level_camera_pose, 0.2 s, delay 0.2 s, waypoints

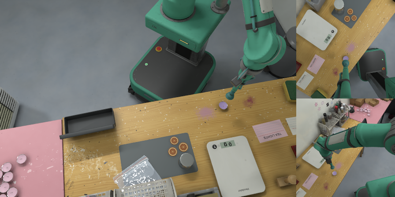R 313 828 410, 0 100 1, -83 -1 56, 40. Camera 951, -1 90 44, 100 1 0
R578707352500600501417499556040

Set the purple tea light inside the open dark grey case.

R578714353500600500417500556040
